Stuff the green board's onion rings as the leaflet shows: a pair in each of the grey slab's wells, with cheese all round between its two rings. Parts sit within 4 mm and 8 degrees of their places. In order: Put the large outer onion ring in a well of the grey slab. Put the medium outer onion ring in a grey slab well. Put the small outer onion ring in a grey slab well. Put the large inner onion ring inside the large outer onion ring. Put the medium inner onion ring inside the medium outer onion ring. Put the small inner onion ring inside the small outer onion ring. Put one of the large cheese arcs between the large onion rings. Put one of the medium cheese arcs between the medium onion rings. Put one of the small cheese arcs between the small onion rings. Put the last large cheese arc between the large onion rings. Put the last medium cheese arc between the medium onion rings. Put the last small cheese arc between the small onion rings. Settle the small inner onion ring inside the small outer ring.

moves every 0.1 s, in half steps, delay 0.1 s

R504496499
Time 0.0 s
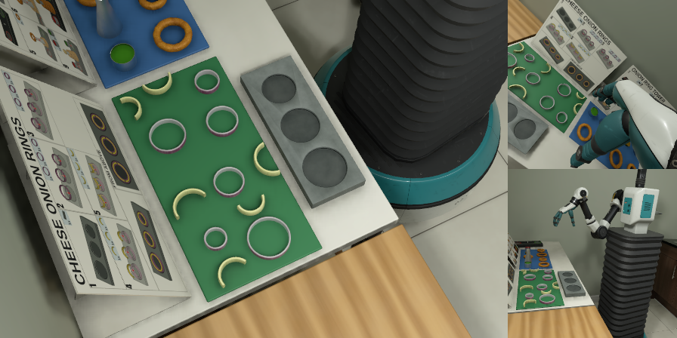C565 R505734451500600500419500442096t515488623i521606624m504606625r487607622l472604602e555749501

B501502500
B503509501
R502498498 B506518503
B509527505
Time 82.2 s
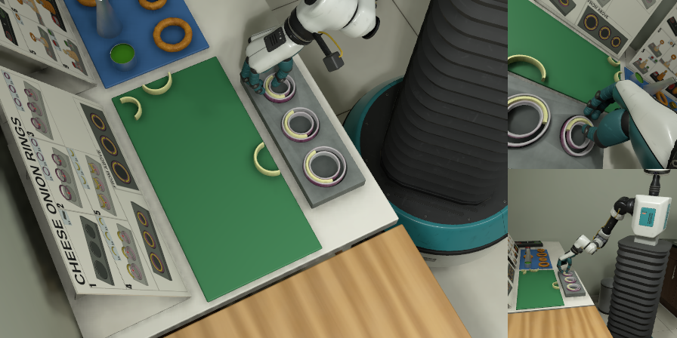C565 R512805436500600500403500475014t515532624i524561626m507561625r490540561l478539556e558767519

Rr500500502l501500502
Rr500500502
R501498496r500500502
Rr500500502l500500502
Rr500500502
Rr500500502
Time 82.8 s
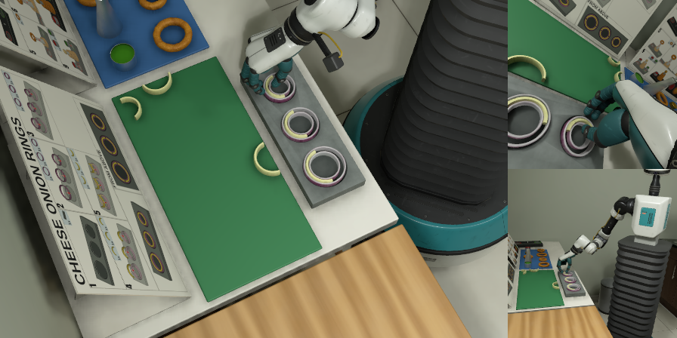C565 R512805436500600500403500475014t515532624i524561626m507561625r490540565l478539559e558767519

hold
hold
R500474488500506500500t500499500i500501500m500501500
R497454475500514500500
R490458447500530500500
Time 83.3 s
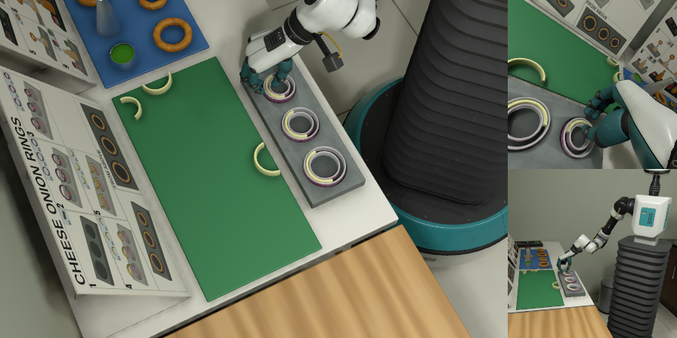C565 R512801434500600500402500479016t515531625i524562626m507562625r490540566l478539559e558769515

R486482424500544500500m500501500
R488496404500554500500
R485502395502560500500
R485504389502564500500
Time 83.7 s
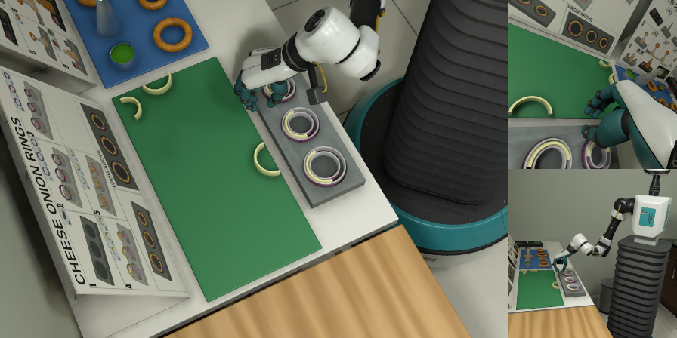C565 R509799417500600500401500513016t515531624i524562626m507563625r490540566l478539559e567776482

R487518410502550500500
R494538444500530500500
R499542482500514500500
R502522498
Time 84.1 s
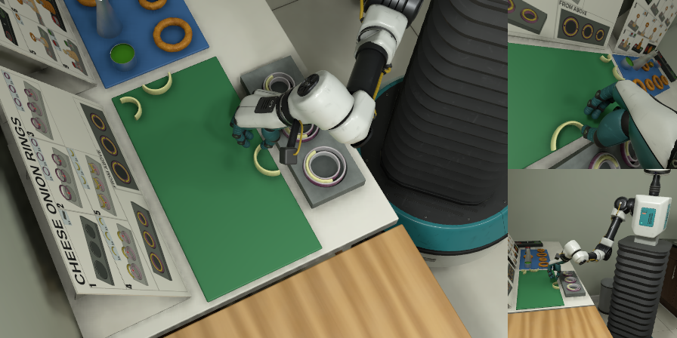C565 R507806404501600501407500538016t515531624i524562626m507563625r490540566l478539559e570773463

hold
R502496500
hold
R502502500
R502516500500496502500
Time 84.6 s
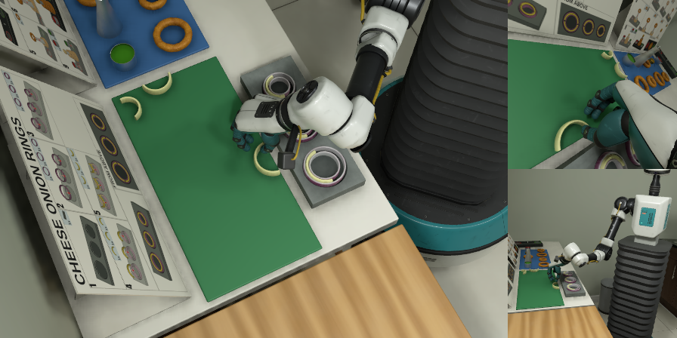C565 R507806404500600500408500538016t515531624i524562626m507563625r490540566l478539559e570773462

R502528502t500505500i500494500m500495500
R502522502498496500500
R502508500498498500500t500505500i499494500m500495500
Rt500505500i499494500m500495500
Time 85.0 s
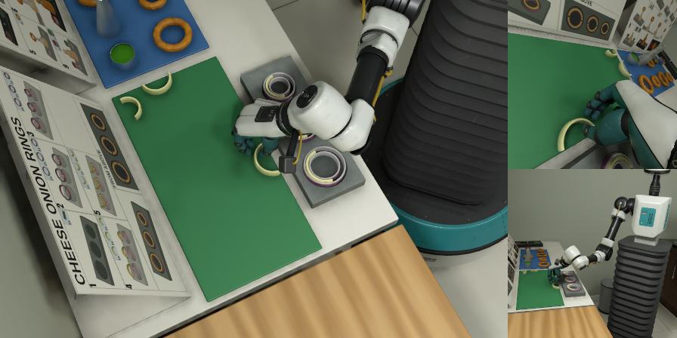C565 R507811404500600500407500536008t515535625i524557626m507559625r490540566l478539559e571773464

Rt500505500i500494500m500495500
Rt500505500m500495500
Rt500503499i500497499m500499499
Rt501508497i498496498m499498498r500500499l501500499
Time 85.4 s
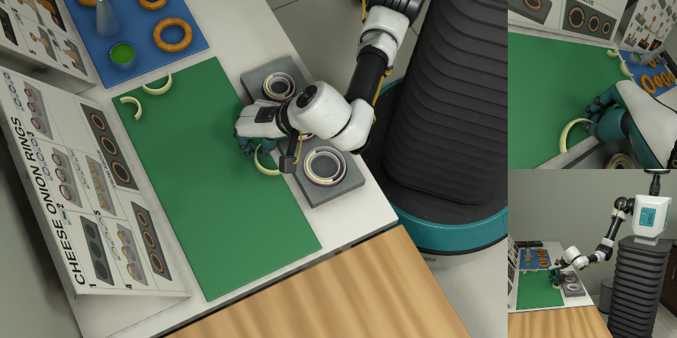C565 R507811404500600500407500536001t515538625i525553626m507555626r490540566l478539559e571773464

Rt501512495i498494497m499496497r500500497l501500497
Rt502513495m499495497
Rt502512496i498493498m500494498r500500497
Ri498492497r500500497l501500498
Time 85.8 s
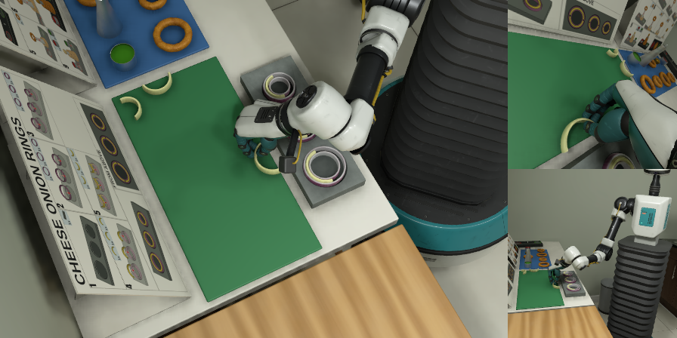C565 R507811404500600500407500536000t515539624i524554626m506555625r490540563l479539556e571773464

Rl501501498
Rr500500497l500500498
R504496503r500500497l500500498
hold
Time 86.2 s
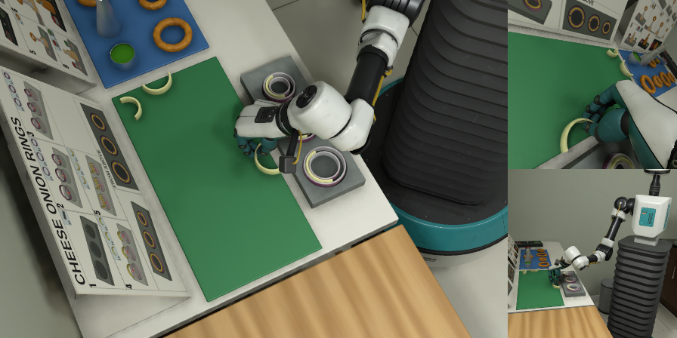C565 R507811404500600500407500536000t515539624i524553626m507554625r490540560l479540554e571773464

Rr500501498l500501498
hold
hold
R502470502r500501499l500501499
R504444501500496500500
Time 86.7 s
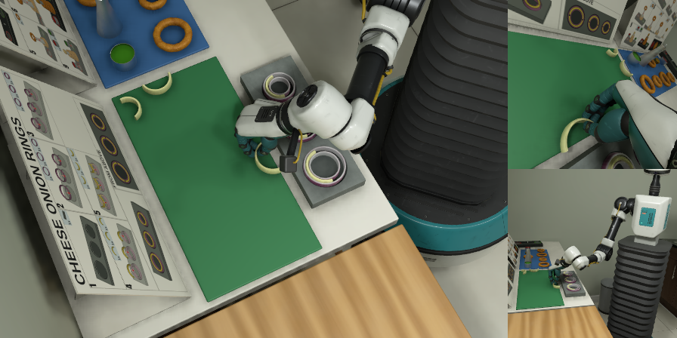C565 R507811404500600500407500536000t515539624i524553626m507554625r490541557l479541552e571774464

R511430498500478500500
R521440496500456500500r499501499
R530462493500436500500
R534484492500424500500
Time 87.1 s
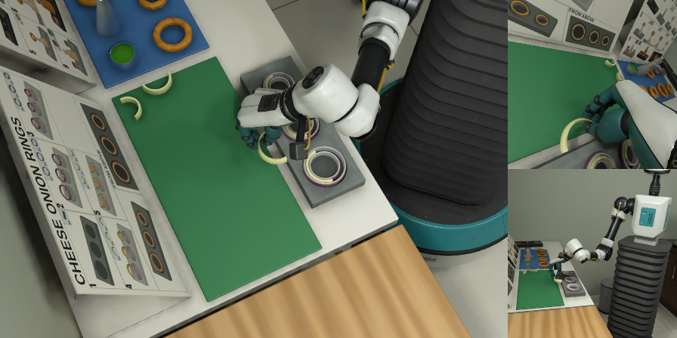C565 R509799403500600500401500517000t515539624i524553626m507554625r490542556l478541551e571775468

R536496491500420500500
R536496491500418502500
R536496491500418502500
R538498491500416500500
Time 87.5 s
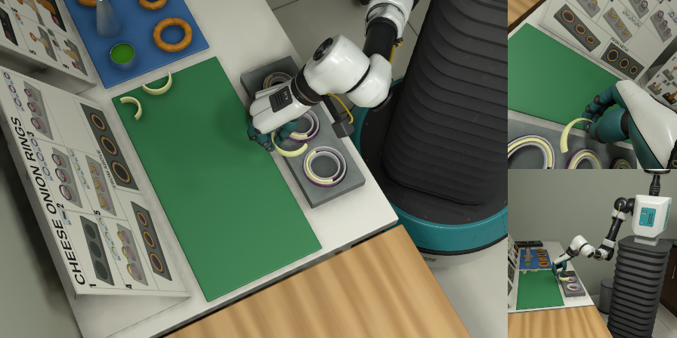C565 R516798401500600500407500462000t515539624i524553626m507554625r490542556l478541551e572778480

R539498489500416500500
R537498489498416500500
R537498489498418498500
R536498491500418498500
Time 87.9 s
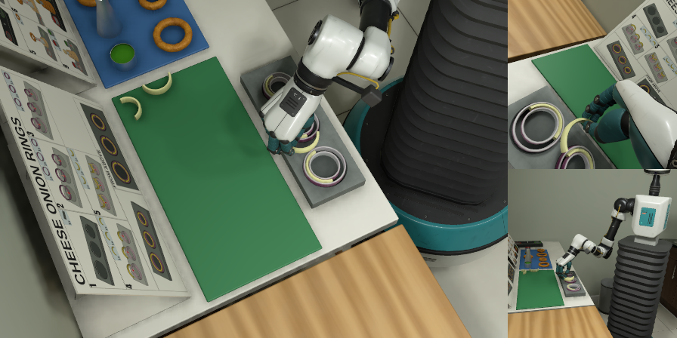C565 R523798399499600500443499418000t515539624i524553626m507554625r490542556l478541551e565776490

R539498489500416498500
R537498489500418498500
R537496489500418498500
R537496489500418498500
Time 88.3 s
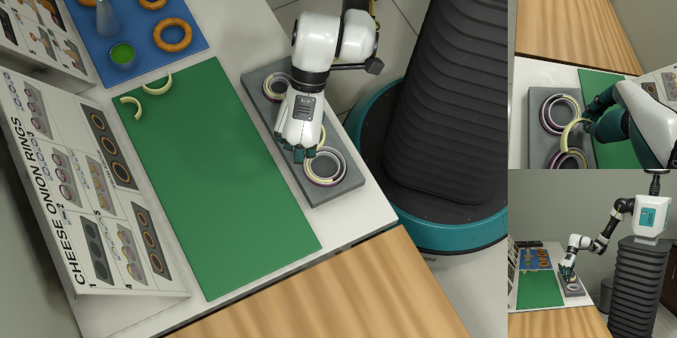C565 R530799398499600500496500400000t515539624i524553626m507554625r490542556l478541551e555772493

R537496489500416498500
R536498491500416498500
R536498491500418498500
R537498489500418498500
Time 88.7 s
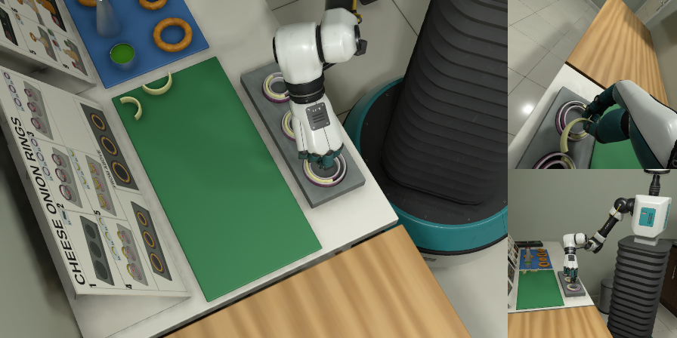C565 R537798396499600500551501414000t515539624i524553626m507554625r490542556l478541551e550769485

R535496488500418498500
R532498490500422498500
R528510493500440500500
R521522496500460500500
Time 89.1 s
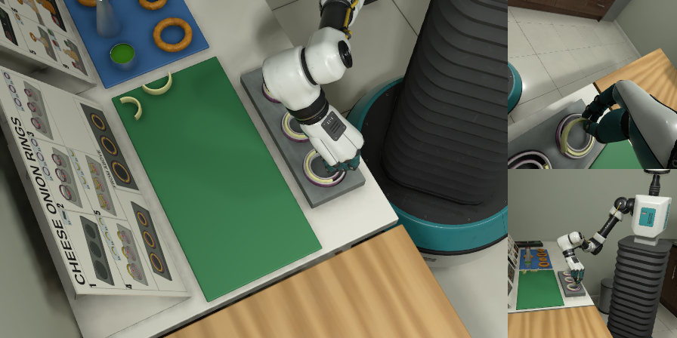C565 R544799394500600500588500452000t515539624i524553626m507554625r490542556l478541551e553769471

R511518498502480500500t503512496m499495497r500501499
hold
R502498500500500500500
hold
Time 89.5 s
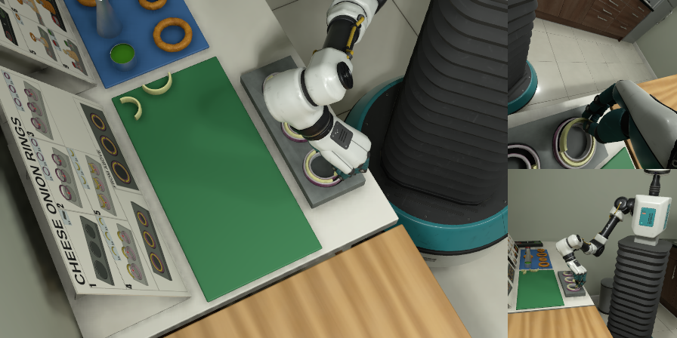C565 R545802393500600500593500464000t515539624i524553626m506554625r490543556l478541551e556769468

hold
R502506500500498500500
R502514500t502509497i498494498m500497498
R502512500500498500500t501503499i499498499m500499499
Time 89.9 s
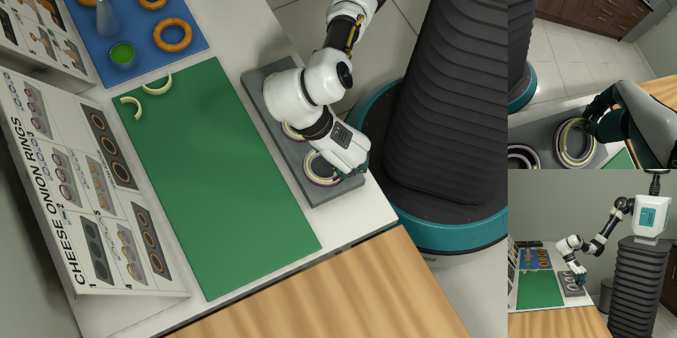C565 R545803393500600500594500465000t515539624i524553626m506554625r490543556l478541551e556769468

R502504500t500499500i500501500m500501500
Rt500497500i500503500m500503500
Rt500495500i500506500m500505500
Rt500494499i500508499m500507500r500500503l500500503
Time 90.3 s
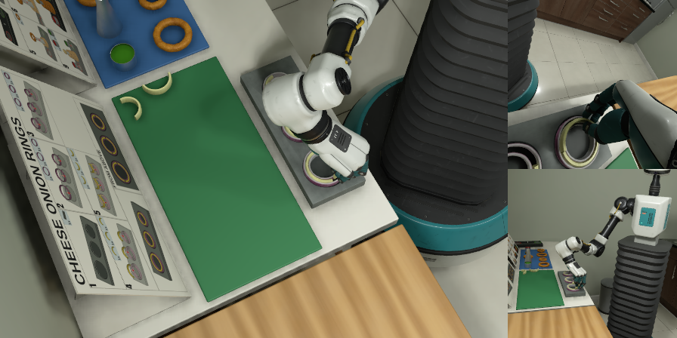C565 R545805393500600500594500465005t515536625i524555626m506556625r490543556l478541551e556769468

Rt500497500i500506500m500504501r500499503l500499503
Ri500503500r500498507l501498506
Rr500499504l500499503
Rr500500504l500500503
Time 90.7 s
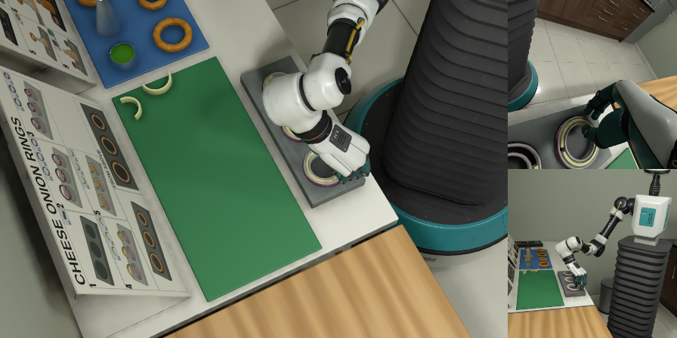C565 R545805393500600500594500465014t515532624i524562626m506561626r490541562l478540556e556769467

R500484502500502502500t500499500i500501500m500502500r500500502l500500502
R495462505500508502500r500500502
R479456514500528500500r500500502
R458470527500554500500l501500501
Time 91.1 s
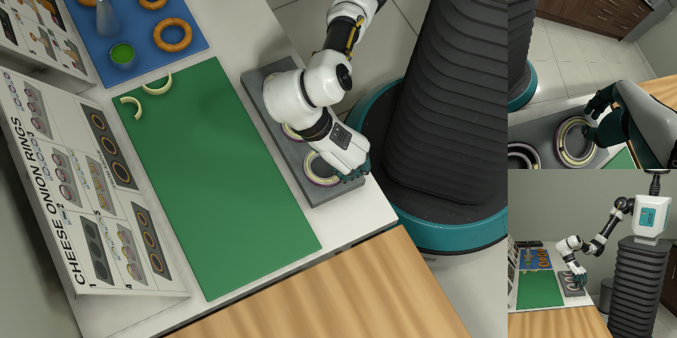C565 R544801393499600500592500462016t515531624i524563626m506563626r490541564l478540558e553768471

R442488536500572500500
R436496539500582500500r500499501
R436496539498582500500l500499501
R436496539498584500500
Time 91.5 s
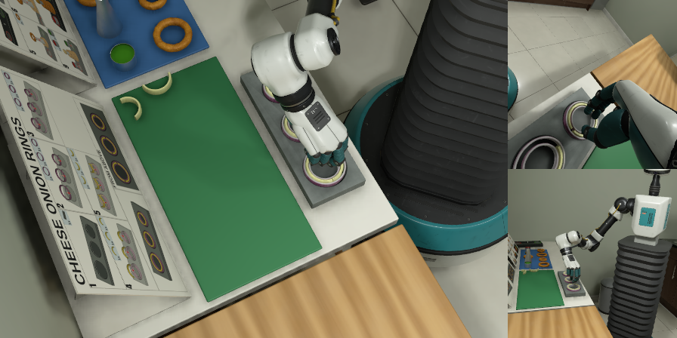C565 R533799400500600501563501422017t515531624i524563626m506563626r490540566l479540559e541764492

R436496539498584500500
R436498537500584500500
R436498537500582500500
R436498537500584502500
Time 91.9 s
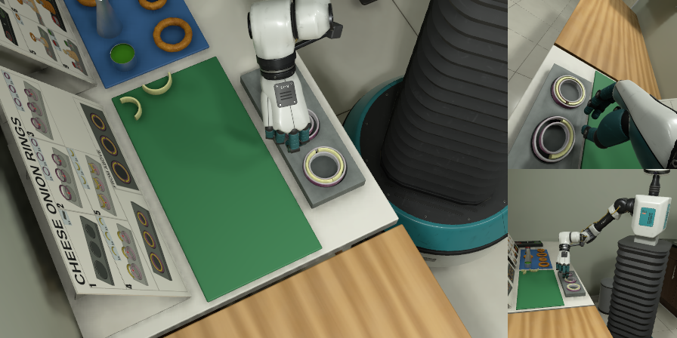C565 R519798408500600500511500401017t515531624i524563626m506563626r490540566l478539560e535755510

R434498538500584502500
R436498537500584502500
R434498536500584500500
R434500536500584500500
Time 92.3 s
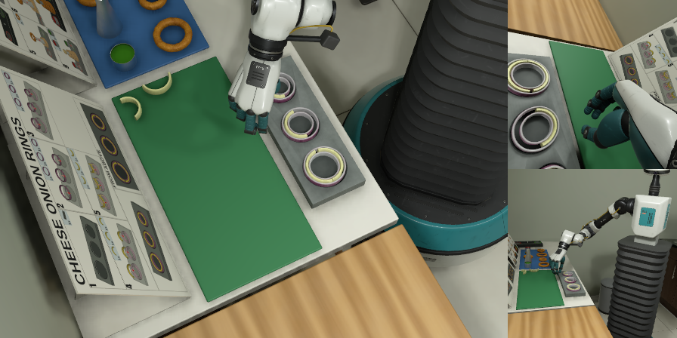C565 R504798416500600499449500414017t515531624i524563626m506563626r490540566l478539560e535752516

R432500538502586500500
R434500538502584500500
R434498538502586500500
R433500540502584500500
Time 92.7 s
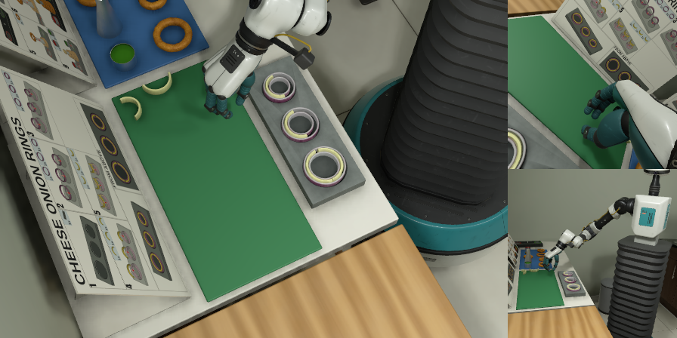C565 R492798422500600499414500449017t515531624i524563626m506563626r490540566l478539560e537756512

R433500540502586500500
R436498539502586500500
R436498539502586500500
R436498537504584501500
